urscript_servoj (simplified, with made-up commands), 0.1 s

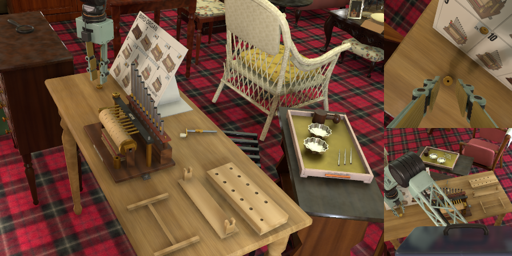R joints -32 54 91 0 36 2, 760 453 839, 0 0 -100, 50 -87 0, 38. Torso joints 154. Camera 295 -1013 1648, 44 69 -57, 86 -50 7
servoj([-0.5572, 0.9338, 1.5834, -0.0070, 0.6267, 0.0422])
rq_move(200)
set_torso([0.154])

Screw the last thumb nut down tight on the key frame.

servoj([-0.5559, 0.9417, 1.5830, -0.0034, 0.6178, 0.0406])
